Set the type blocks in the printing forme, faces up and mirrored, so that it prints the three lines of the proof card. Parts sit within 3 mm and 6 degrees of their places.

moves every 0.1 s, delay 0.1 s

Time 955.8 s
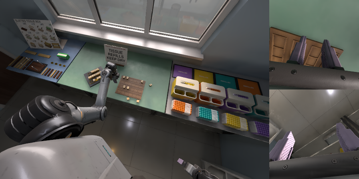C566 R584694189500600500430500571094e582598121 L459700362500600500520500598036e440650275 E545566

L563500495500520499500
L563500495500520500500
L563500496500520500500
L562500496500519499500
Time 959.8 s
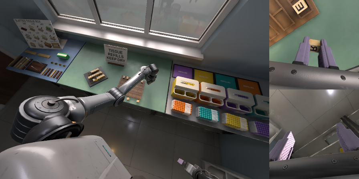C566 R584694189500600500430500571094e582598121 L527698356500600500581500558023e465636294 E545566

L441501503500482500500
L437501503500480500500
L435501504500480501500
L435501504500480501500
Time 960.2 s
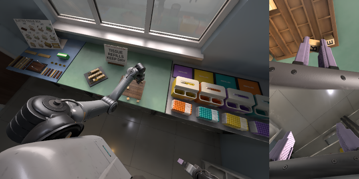C566 R584694189500600500430500571094e582598121 L502698357501600500564500577023e452645283 E545566

L435501504500480501500
L436500503500480500500
L436500504500480500500
L436501504500480501500
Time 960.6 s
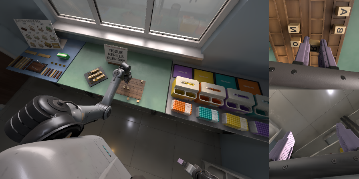C566 R584694189500600500430500571094e582598121 L470698359501600500533500594023e444649275 E545566

L435500504500480501500
L436500504500480500500
L436500504500480500500
L436500504500480501500
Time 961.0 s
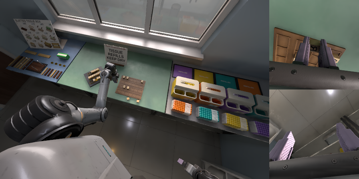C566 R584694189500600500430500571094e582598121 L445698361501600500506500600023e438650272 E545566

L435500504500480501500
L435500504500480501500
L436500504500480500500
L436500504500481500500
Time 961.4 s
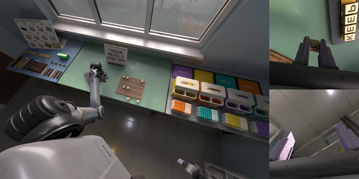C566 R584694189500600500430500571094e582598121 L416698363501600500475500597023e433650275 E545566

L440500504500482501500
L445500503500483501500
L457501502500486501500
L469502502500490501500
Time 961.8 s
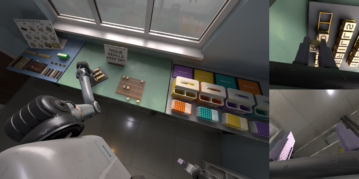C566 R584694189500600500430500571094e582598121 L392699364500600500452500587023e425648280 E545566

L482504501500494500500
L492505500
L497503500
L499501500
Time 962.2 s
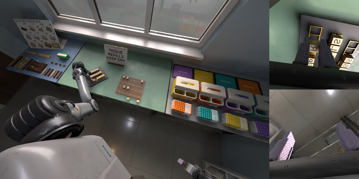C566 R584694189500600500430500571094e582598121 L386700364500600500447500585023e423647282 E545566

hold
hold
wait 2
L500509500
L500517500
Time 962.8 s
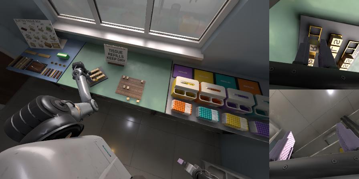C566 R584694189500600500430500571094e582598121 L386702365500600500447500585023e422647282 E545566

L500517500
L500512500
hold
L500501500
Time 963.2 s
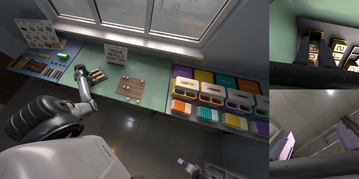C566 R584694189500600500430500571094e582598121 L386707364500600500447500585023e422647282 E545566

hold
hold
L500500500500500500513
hold
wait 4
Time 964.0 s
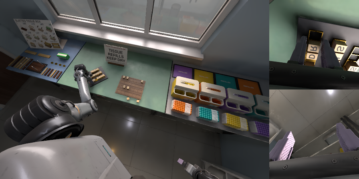C566 R584694189500600500430500571094e582598121 L386707364500600500447500585036e422647282 E545566

L500494500
L500483500
L505477498501498501500
L513479494503495501500
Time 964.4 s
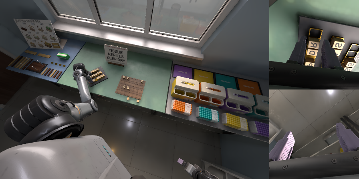C566 R584694189500600500430500571094e582598121 L387701364500600501446499584036e423648281 E545566

L524487487506491501500
L536495481509487501500
L544500476511485501500
L548501474513483500500
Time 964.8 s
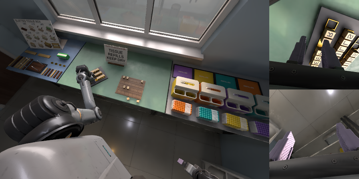C566 R584694189500600500430500571094e582598121 L402697356497599514432488572036e432652264 E545566

L550501474514482499500
L550501474514482499500e491493437
L548500475514483498500e475489445
L547500476514484497500e461487458
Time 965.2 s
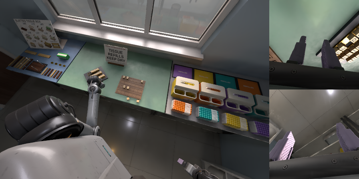C566 R584694189500600500430500571094e582598121 L426697344491593536413475543036e428649237 E545566

L548500476514484495500e453488476
L550501475514484494500e466491491
L551501473515484494500e497497492
L552501472515484494500
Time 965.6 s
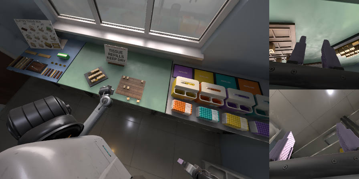C565 R590693193500600500429500571094e589597124 L451696337488585551405476518036e421644233 E545566

L552501472515485493500e524499485
L551500473516486492500e516499492
L548500475515486492500e513502501
L546500476515488491500e515505507
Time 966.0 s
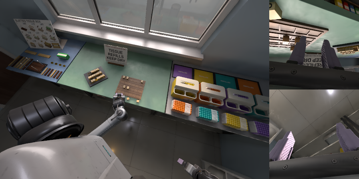C566 R583694189500600500430500571094e582598121 L467698321484573567401486491036e424646226 E545566

L541501480513490492500e515505509
L531503484510492494500e515505511
L522505489507495496500e511504510
L511508494504497498500e506502506
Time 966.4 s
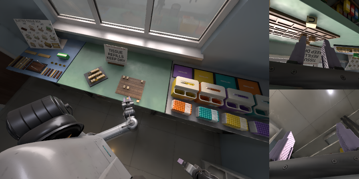C566 R584694189500600500430500571094e582598121 L482699314482562576402499478036e430648230 E545566

L504508498501499499500
L501504500500500499500
L500501500
hold
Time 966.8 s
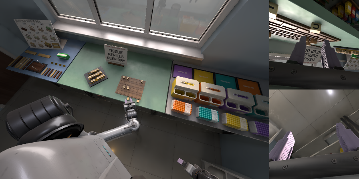C566 R584694189500600500430500571094e582598121 L483701313482561577403500477036e430648231 E545566

hold
L500504503e501500499
L498509507500501500500e501500499
L498513509
L498516508
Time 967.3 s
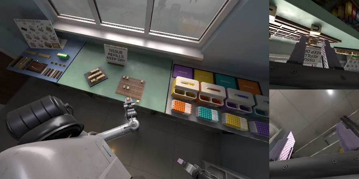C566 R584694189500600500430500571094e582598121 L482703315482562577403500478036e431648231 E545566

L499515507
L499510505e503500498
L499505502
hold
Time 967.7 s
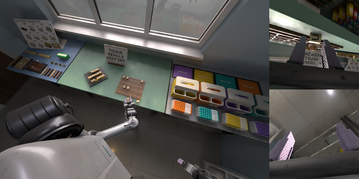C566 R584694189500600500430500571094e582598121 L482709318482562577403500478036e432648231 E545566

hold
L500500501500500500464
L500500500
hold
hold
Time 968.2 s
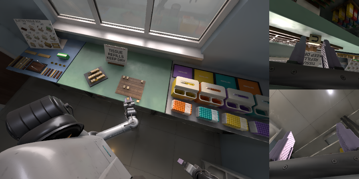C566 R584694189500600500430500571094e582598121 L482709318483562577403500478029e432648231 E545566

hold
hold
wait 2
L500488500e496500503
L500477500e494500502
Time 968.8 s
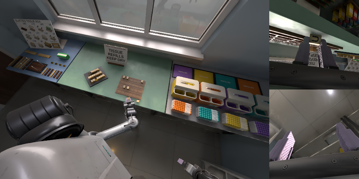C566 R584694189500600500430500571094e582598121 L482708318483562577403500478023e431648232 E545566

L500475500
L499477501500500499500
L496482507499498494500e497498494
L490489515498494488500e493498496
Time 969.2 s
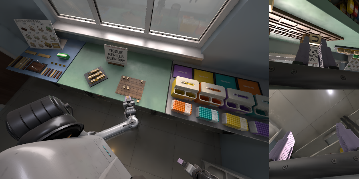C566 R584694189500600500430500571094e582598121 L482698318484562576403502478023e429648230 E545566

L484495525497490480500
L479498533496487473500
L475499538494485469500
L475500539492484468500
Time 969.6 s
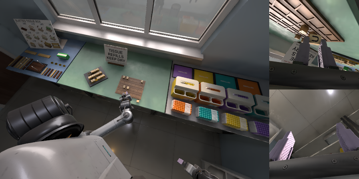C566 R584694189500600500430500571094e582598121 L474696330494571570414532461023e420648233 E545566

L478500535491485471500
L481499530492487475500
L483499527492487478500
L482500527491487479500
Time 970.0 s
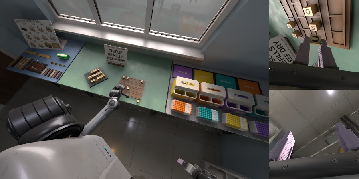C566 R584694189500600500430500571094e582598121 L465695346510578561444555438023e418647234 E545566

L482500528491487479500
L482501527490486479500e546509523
L481502528488485479500e542509542
L478500530486485479500e545505558
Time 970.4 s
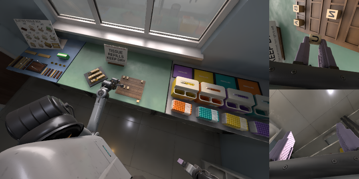C566 R584694189500600500430500571094e582598121 L455696360525582551483556419023e437651243 E545566

L478500532485484478500
L478501535483482477500
L477501536481481477500
L476499536480482479500
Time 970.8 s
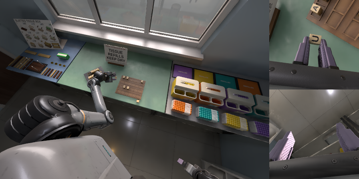C566 R584694189500600500430500571094e582598121 L447696373540582541518537409023e453646279 E545566

L478501533481484481500e495474568
L483506525485487486500
L489513516489491491500
L492522507494495496500
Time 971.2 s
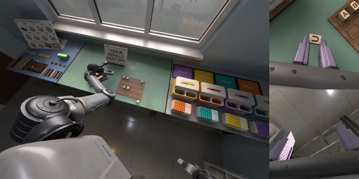C566 R584694189500600500430500571094e582598120 L439698386553579530543505410023e447639300 E545566

L495523503498498499500
L498514500
hold
L500500500500500500500
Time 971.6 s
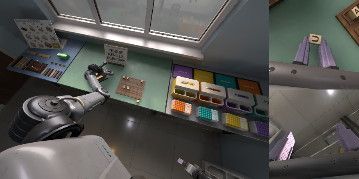C566 R584694189500600500430500571094e582598121 L438705387554579529546500411023e442640299 E545566

hold
hold
L500509500
L500516500
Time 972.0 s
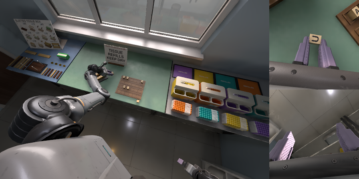C566 R584694189500600500430500571094e582598121 L438706387555579528546500411023e441640299 E545566

L499513499
L499507500
hold
hold
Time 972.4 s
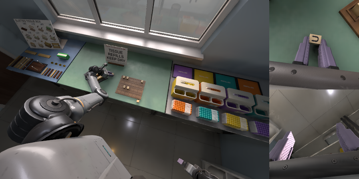C566 R584694189500600500430500571094e582598121 L438710387555579528546500411023e439641298 E545566

hold
hold
L500500500500500500513
hold
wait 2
